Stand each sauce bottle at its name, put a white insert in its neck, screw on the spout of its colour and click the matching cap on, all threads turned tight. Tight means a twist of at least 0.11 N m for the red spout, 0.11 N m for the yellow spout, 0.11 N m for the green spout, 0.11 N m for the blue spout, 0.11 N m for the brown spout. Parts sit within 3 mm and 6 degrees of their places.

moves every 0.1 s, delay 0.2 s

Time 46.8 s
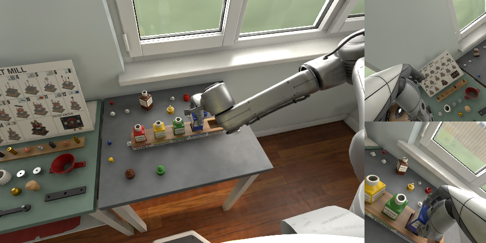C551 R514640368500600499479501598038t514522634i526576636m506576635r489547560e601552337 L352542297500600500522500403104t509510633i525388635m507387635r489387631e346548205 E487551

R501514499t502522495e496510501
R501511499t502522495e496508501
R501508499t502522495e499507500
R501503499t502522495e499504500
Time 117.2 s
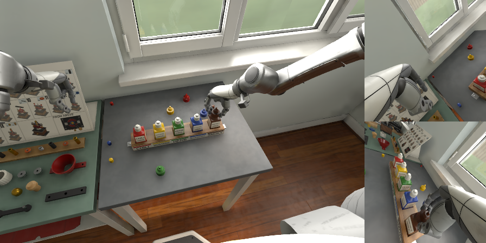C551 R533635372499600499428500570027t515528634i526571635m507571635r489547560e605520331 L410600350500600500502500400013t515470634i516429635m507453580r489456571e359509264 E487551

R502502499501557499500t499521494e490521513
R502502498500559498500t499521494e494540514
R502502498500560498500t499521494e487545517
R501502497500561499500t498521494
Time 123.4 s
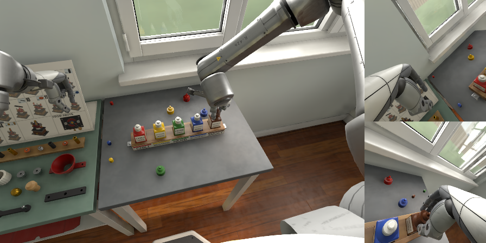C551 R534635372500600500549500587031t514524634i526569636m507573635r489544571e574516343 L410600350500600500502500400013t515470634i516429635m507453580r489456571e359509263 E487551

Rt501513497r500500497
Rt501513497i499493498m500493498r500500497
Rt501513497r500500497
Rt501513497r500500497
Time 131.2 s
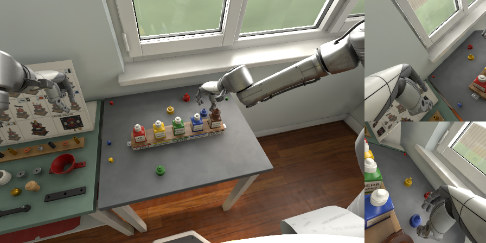C551 R526646392500600500432500573043t514521634i525580635m507580635r489544571e602541336 L410600350500600500502500400013t515470634i516429635m507453580r489456571e359508263 E487551

hold
R497507501
R495514502
R496519501
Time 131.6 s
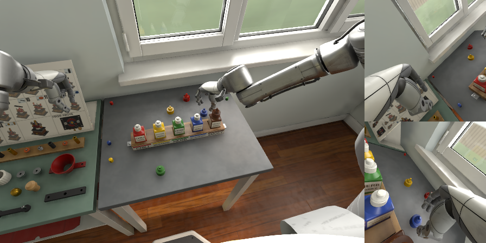C551 R526646392500600500432500573043t514521634i525580635m507580635r489544571e602542336 L410600350500600500502500400013t515470634i516429635m507453580r489456571e359508263 E487551

R500520500
R501518499
R501513499t500502500m500499500
R500508499t500501500i500501500m499500500
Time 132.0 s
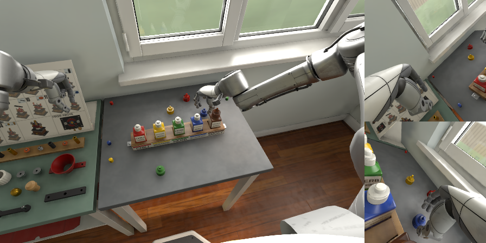C551 R525654393500600500432500573043t514521634i525580635m507580635r489544571e601550337 L410600350500600500502500400013t515470634i516429635m507453580r489456571e359508263 E487551

R500505499t500507499i500498500m499497500
Rt500501500i500500501m500499500
R500500499m500501500
Rt500507499i500497500m500497499r500500499
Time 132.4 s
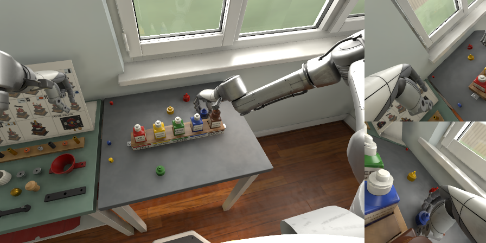C551 R525658393500600500432500573039t514525634i525580635m506579635r489544571e600553337 L410600350500600500502500400013t515470634i516429635m507453580r489456571e359508263 E487551

Rt500500501i500498499m500499500r500500501
Rt500503501i500495500m500496501
Rt500502501i500496500m500497501r500500501
Rt501505500m500496500
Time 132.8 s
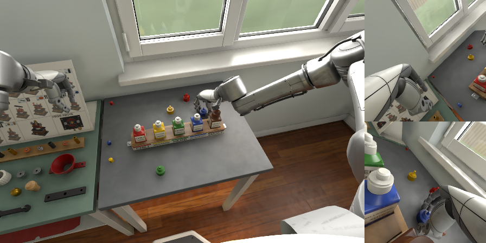C551 R525658393500600500432500573035t515527634i525578635m507577635r489544571e600553337 L410600350500600500502500400013t515470634i516429635m507453580r489456571e359508263 E487551

Rt501506500i500495500m500495500
Rt500503499i500499500m500499500
Rt501511497i500495499m500495498r500500498
Rt502519494i499492498m500492497r500500497
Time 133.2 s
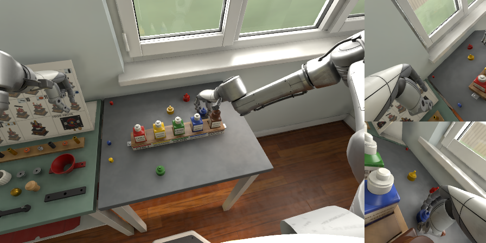C551 R525658393500600500432500573030t515529635i525574636m507574636r489544572e600553337 L410600350500600500502500400013t515470634i516429635m507453580r489456571e359508263 E487551

Rt502523493i499489497m500490496r500500497
Rt502521493m500490496r500500497
Rt502521494i498488497m500489496r500500497
Rt502521493i498489497r500500497
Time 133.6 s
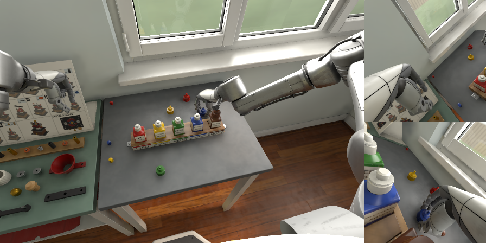C551 R525658393500600500432500573027t515531634i526574635m507574635r489544569e600553337 L410600350500600500502500400013t515470634i516429635m507453580r489456571e359508263 E487551

Rt502521493r500500497
Rt502521493r500501497
Rt502521493r500501497
R500491499500499500500t502521493r500501497
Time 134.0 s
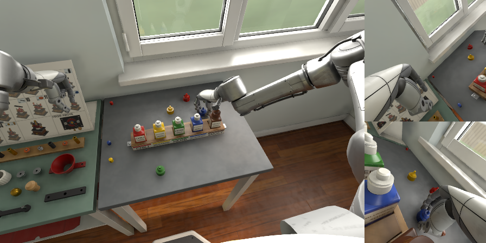C551 R525658393500600500432500573027t515531634i526574635m507574635r489544565e600553337 L410600350500600500502500400013t515470634i516429635m507453580r489456571e359508263 E487551

R500477499500497500500t502521493
R499465497500486500500t502521494r500501498
R498462494500469500500t502521494
R497466491500454500500t502521494r500502499
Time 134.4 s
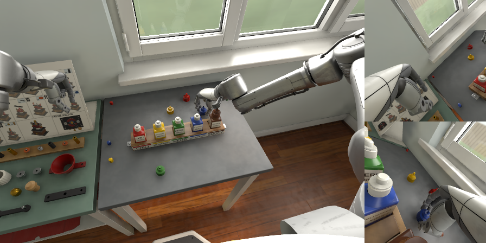C551 R525652393500600500429500571027t515531634i526574635m507574635r489545561e601545337 L410600350500600500502500400013t515470634i516429635m507453580r489456571e359508263 E487551

R496473490500448500500t502521493e470471512
R496479490499446500500t502521493e472493512
R497485489499445499500t502521493e476514512
R498488490499445499500t502521493e475524512
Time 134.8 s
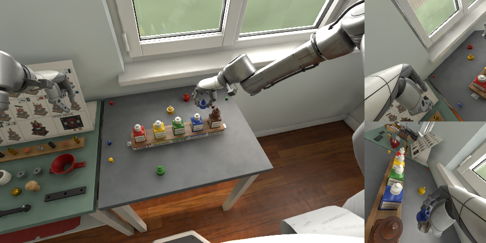C551 R523640390499600502401499516027t515531634i526574635m507574635r489547560e592533340 L410600350500600500502500400013t515470634i516429635m507453580r489456571e359509263 E487551

R499490489499446499500t502521494e467524514
R498491489498446499500t502521494
R496491489499445499500t502521494
R495491489499445499500t502521493e453514512
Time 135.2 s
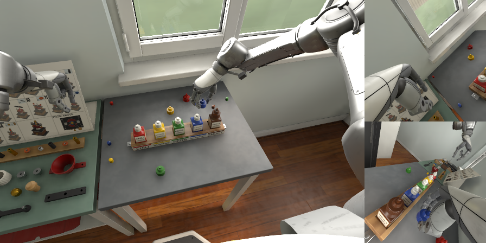C551 R522635386499600501418500443027t515531634i526574635m507574635r489547560e581540345 L410600350500600500502500400013t515470634i516429635m507453580r489456571e359509263 E487551

R495492489499446499500t502521493
R497494489500446499500t502521493
R497495489500446499500t502521494
R496494489500445498500t502521494
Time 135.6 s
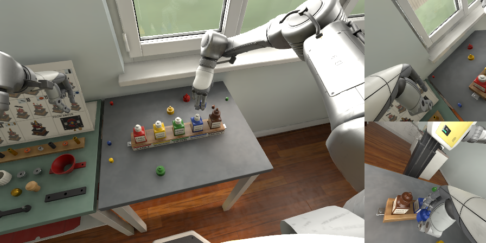C551 R520633382499600500480500402027t515531634i526574635m507574635r489547560e566542348 L410600350500600500502500400013t515470634i516429635m507453580r489456571e359509263 E487551

R496494489500445498500t502521494
R496494489500445499500t502521493e469478498
R497494489500446499500t502521493e476477497
R497494489500446499500t502521493e485480497
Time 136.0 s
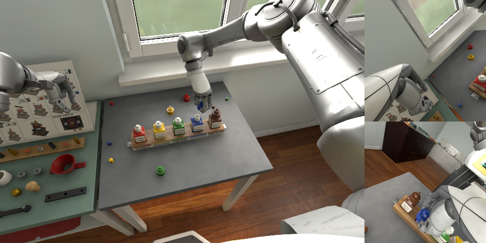C551 R519631378499600500553501416027t515531634i526574635m507574635r489547560e553534348 L410600350500600500502500400013t515470634i516429635m507453580r489456571e359509263 E487551

R497494489500445499500t502521494
R497495490500446499500t501521494
R496494490500446499500t501521494
R496494490500446500500t502521493
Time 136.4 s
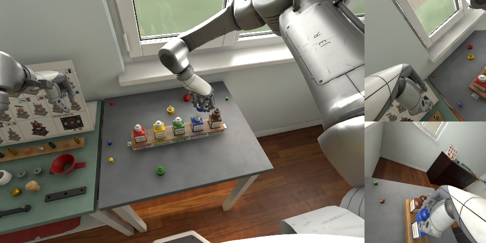C551 R518629374499600500597501476027t515531634i526574635m507574635r489547560e550524347 L410600350500600500502500400013t515470634i516429635m507453580r489456571e359509263 E487551

R497494489500446500500t502521493
R498494489501447500500t502521493e506474492
R497494490501447500500t501521494e508474491
R497498491500450500500t501521494e511480493
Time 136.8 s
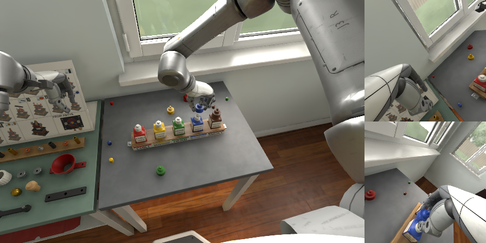C551 R516627371500600500586500550027t515531634i526574635m507574635r489547560e551512344 L410600350500600500502500400013t515470634i516429635m507453580r489456571e359509263 E487551

R498504491500456500500t501521494e521495498
R499506493500469500500t501521493e524507502
R501504497500485501500t501521493
Rt501521493
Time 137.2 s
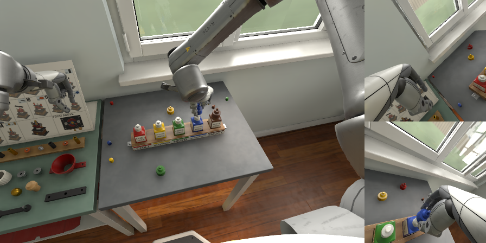C551 R514627367500600500536500593027t515531634i526574635m507574635r489547560e558508342 L410600350500600500502500400013t515470634i516429635m507453580r489456571e359509263 E487551

Rt501521494
Rt501521494
R500499499t501521494
Rt501521494
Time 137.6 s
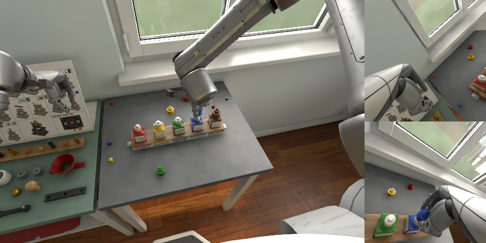C551 R514627367500600500529501596027t515531634i526574635m507574635r489547560e560508342 L410600350500600500502500400013t515470634i516429635m507453580r489456571e359508263 E487551

R501503499t501521493
R501507499t501521493
R501511499t501521493
R501512499t501521494
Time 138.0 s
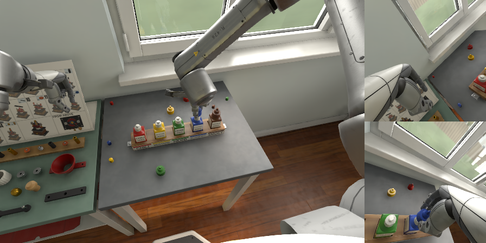C551 R514628367500600499529501596027t515531634i526574635m507574635r489547560e559510343 L410600350500600500502500400013t515470634i516429635m507453580r489456571e359509263 E487551

R501511499t501521494
R501508499501504500500t501520494
R500505499501524500500t501521494
R500502500500545500500t501521494
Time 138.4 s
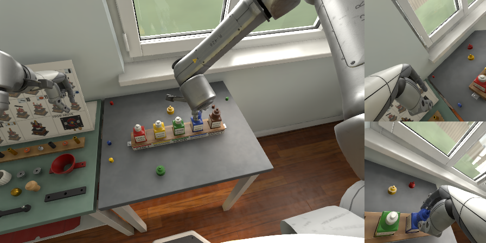C551 R514633367500600500529501596027t515531634i526573635m507574635r489547560e558513344 L410600350500600500502500400013t515470634i516429635m507453580r489456571e359508263 E487551

R498501500500557500500t501521494
R498501500499560500500t501521493e480526506
R499501501499561500500t501521493
R500501501500560501500t501521494
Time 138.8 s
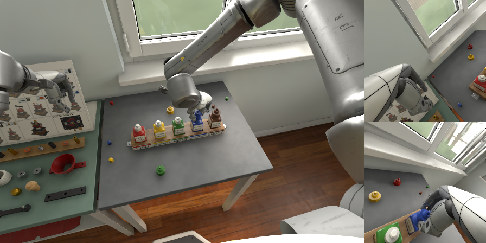C551 R514634367500600501579500561027t515531634i526573635m507574635r489547560e550522347 L410600350500600500502500400013t515470634i516429635m507453580r489456571e359509263 E487551

R500501501500560501500t501521494
R500501501500561501500t501521494
R500501501500561501500t501521494i498489497
R501501502500561501500t501521494
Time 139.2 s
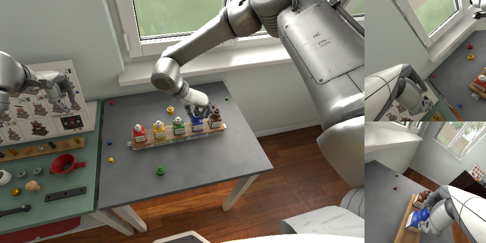C551 R514634368500600501598500481027t515531634i526573635m507574635r489547560e550533348 L410600350500600500502500400013t515470634i516429635m507453580r489456571e359509263 E487551

R502501502500560501500t501521494
R503501502500560502500t501520494e531519500
R503501501500560502500t501520494
R503501501501561501500t501520494
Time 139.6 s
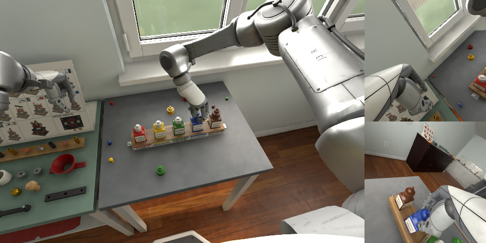C551 R514634368501600500551500414027t515531634i526574635m507574635r489547560e560542349 L410600350500600500502500400013t515470634i516429635m507453580r489456571e359508263 E487551

R503502500501561501500t501521494
R503501500501561501500t501521494
R503501500500561502500t501521494e555498485
R503501499500561502500t501521493
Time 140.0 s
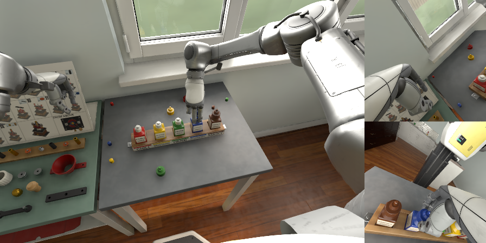C551 R515635368501600501469501405027t515531634i526574635m507574635r489547560e579546346 L410601350500600500502500400013t515470634i516429635m507453580r489456571e359509263 E487551

R502501499501561501500t501521493
R502501498501561501500t501521493
R502501498501561501500t501521493
R501501498501561501500t501521493
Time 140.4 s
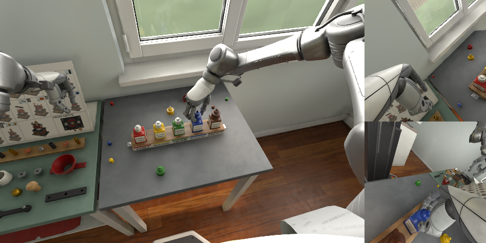C551 R515635368502600500408501460027t515531634i526573635m507573635r489547560e598541338 L410601350500600500502500400013t515470634i516429635m507453580r489456571e359509263 E487551

R499501497501560501500t501521494
R498500497500560502500t501521493e457444509
R498499499501561502500t501522493e452460511
R500500500501561500500t501522493e465488511
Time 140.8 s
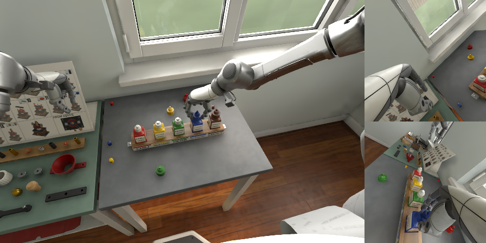C551 R514635367500600499409500542027t515530634i525573635m507573635r489547560e594522338 L410601350500600500502500400013t515470634i516429635m507453580r489456571e358509264 E487551

R503501499501560498500t501522493m500491497e484518511
R503502498501561498500t501522493e493542513
R503502497500561498500t501522494e486549514
R500501497500560498500t501522494
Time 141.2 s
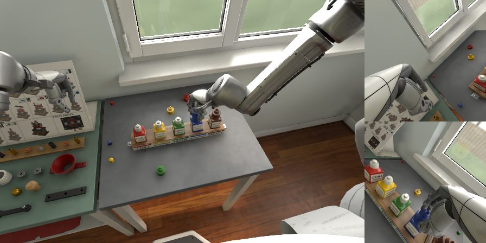C551 R514634367498600499472500596027t515530634i525573635m507573635r489547560e586525342 L410600350500600500502500400013t515470634i516429635m507453580r489456571e359509263 E487551

R499501498500560498500t501522494e454522515
R498500499500557498500t501522493
R498500498500537499500t501522493
R499500498500515499500t501522493
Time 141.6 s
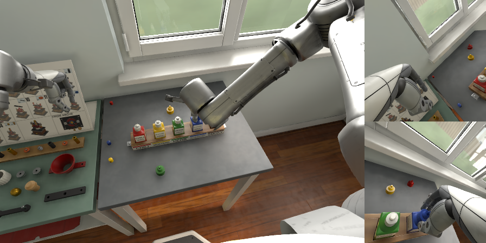C551 R514634367499600500553501585027t515530634i525573635m507573635r489547560e573535347 L410600350500600500502500400013t515470634i516429635m507453580r489456571e359508263 E487551

Rt501522493
Rt501522493
Rt501516496i499492498m500493498
Rt500506499i500497500m500497500
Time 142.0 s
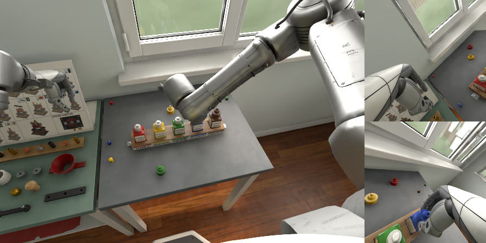C551 R514634367500600500571500570027t515530634i525573635m507573635r489547560e570536347 L410599350500600500502500400013t515470634i516429635m507453580r489456571e359508263 E487551

Rt500499500i500501500m500501500
R501501499
R501501499t500499500
Rt500499500i500501500m500501500
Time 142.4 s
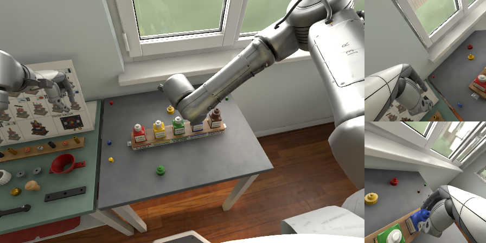C551 R514634367500600500571500571030t515529634i526575635m507575635r489547560e570536347 L410599350500600500502500400013t515470634i516429635m507453580r489456571e359508263 E487551

Rt500497500i500503500m500503500
Rt499493500i500507500m500506500r500499503
Rm500507500r500497506
Ri500503500r500497507
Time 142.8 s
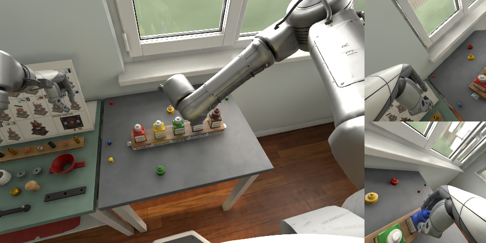C551 R514634367500600500571500571037t514526634i526578635m507578635r489547561e570536347 L410600350500600500502500400013t515470634i516429635m507453580r489456571e359508263 E487551

R501499499500496500500i500499500m500501500r500498507e499497500
R502499501500477500500m500497500r500499505e512494497
R503498503500456500500
R504498502500445501500r500500502e543491488
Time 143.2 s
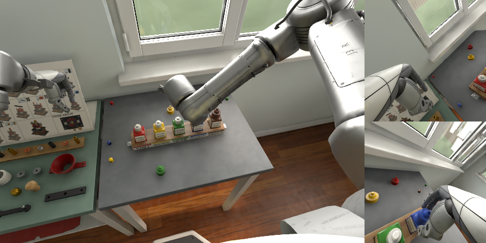C551 R514635367500600500562500579044t514521634i526580635m507582635r489543570e572535347 L410600350500600500502500400013t515470634i516429635m507453580r489456571e359508263 E487551

R503498500500442501500e547490485
R502499499500441501500
R501500498500441501500e551502479
R501499499500441501500
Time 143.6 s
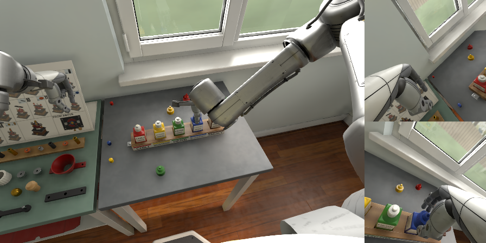C551 R514635368501600499488501599043t514521634i526580635m507580635r489543571e589531342 L410600350500600500502500400013t515470634i516429635m507453580r489456571e359509263 E487551

R502499500500441502500
R501498500500442502500
R500498500500442502500
R500498500500442501500e481489508
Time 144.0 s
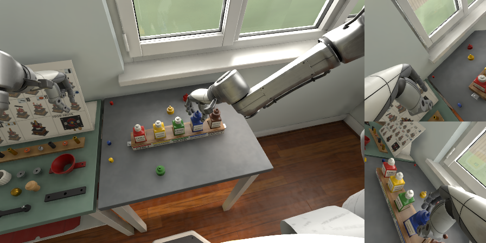C551 R514635368501600500419501558043t514521634i526580635m507580635r489543571e601529335 L410600350500600500502500400013t515470634i516429635m507453580r489456571e359508263 E487551

R500498500500441500500
R501499499499441500500e468505516
R500498499499441500500e469520517
R501499499499442499500e467527517
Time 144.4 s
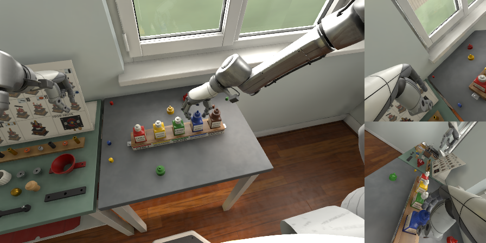C551 R514634368500600501402500480043t514521634i526580635m507580635r489543571e592527339 L410600350500600500502500400013t515470634i516429635m507453580r489456571e359508263 E487551

R502500499500441499500
R501499499499442499500
R500499499499442499500
R499498499500442499500e448513511
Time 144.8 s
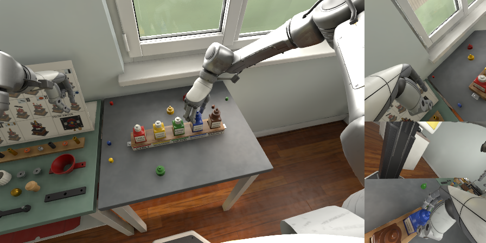C551 R514635367499600501448500415043t514521634i526580635m507580635r489543571e578535345 L410600350500600500502500400013t515470634i516429635m507453580r489456571e359509263 E487551

R499499499500442499500
R500499500500442499500
R500498500501441499500
R500498499501441499500
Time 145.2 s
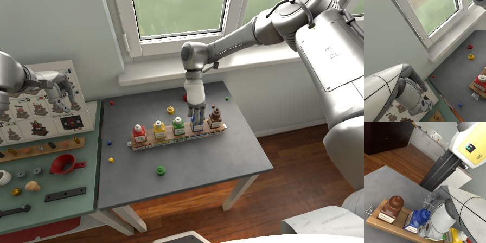C551 R515635367499600500526500403043t514521634i526580635m507580635r489543571e560537348 L410600350500600500502500400013t515470634i516429635m507453580r489456571e359509263 E487551

R500498499501441498500
R501499499501442498500
R501499499500442499500e476478495
R501499499500441499500
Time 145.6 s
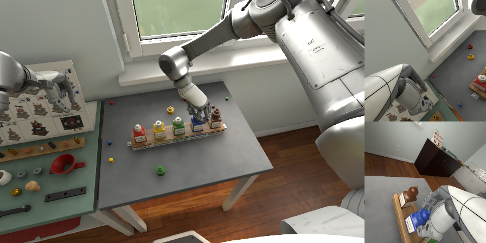C551 R515635367499600501588501453043t514521634i526580635m507580635r489543571e548530348 L410600350500600500502500400013t515470634i516429635m507453580r489456571e359508263 E487551

R501498499500441499500e493479495
R500498500501441500500e505484497
R500499500501441500500
R501499500501442500500
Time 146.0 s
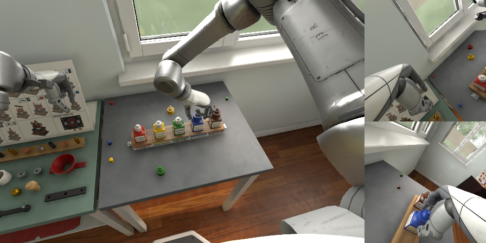C551 R515634368500600500594500533043t514521634i526580635m507580635r489543571e546521346 L410600350500600500502500400013t515470634i516429635m507453580r489456571e359508263 E487551

R501499499500446500500t500503499i500499500m500499500e521487497
R500498498500464500500t501506499i500496500m500496500e523498500
Rt501505500m500496500
Ri500496500m500496500
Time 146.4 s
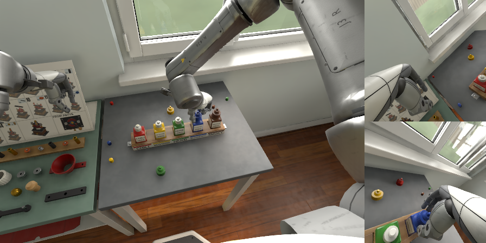C551 R515634368500600500550500586039t514524634i526579635m507578635r489543571e553515345 L410600350500600500502500400013t515470634i516429635m507453580r489456571e359509263 E487551

Rt500498500i500496500m500496500
Ri500496500m500496500
Ri500496500m500496500
Rt500499500i500496500m500501500
